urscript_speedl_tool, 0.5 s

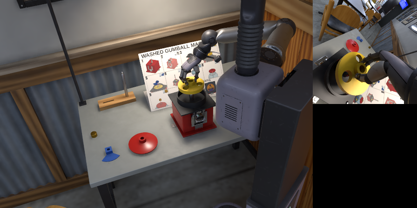R 72 722 1067, 0 100 0, -96 0 -28, 27, tips 12 17 104, 20 57 105, 5 57 105, -8 36 46. Base. Camera 1715, -7 61 79, 99 11 0

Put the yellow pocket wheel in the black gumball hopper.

speedl(in_tool([-0.002, -0.001, 0.019, -0.03, 0.00, 0.02]), a=5)
rq_move(215)
set_thumb([0.000, 0.000, 0.000])
set_index([0.000, 0.000, 0.000])
set_middle([0.000, 0.000, 0.000])
set_ring([0.000, 0.000, 0.000])
set_base([0.000, 0.000, 0.000])
